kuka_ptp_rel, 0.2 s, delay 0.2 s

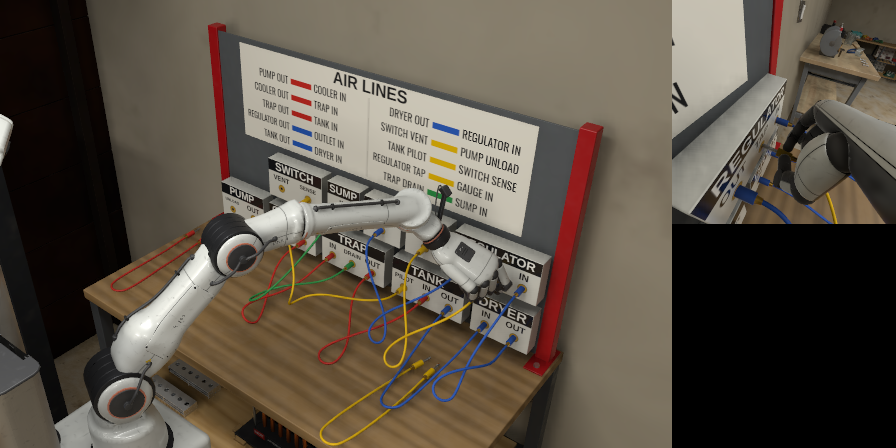R joints 24 40 61 -48 55 75, 800 -402 211, 42 1 -91, 2 -100 0, 0, tips 24 59 154, 25 88 156, 9 64 88, -14 62 79, -31 59 72. Torso joints 439. Base. Camera -507 -981 1251, 67 52 -53, 62 -79 0

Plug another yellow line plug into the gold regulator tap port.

PTP_REL {A1 0.23, A2 -1.38, A3 2.23, A4 -0.01, A5 -1.01, A6 0.69}
GRIP(0.1)
SET_thumb({thumb_x 0.0, thumb_y 2.1, thumb_z -0.9})
SET_index({index_x 0.0, index_y -3.0, index_z -1.9})
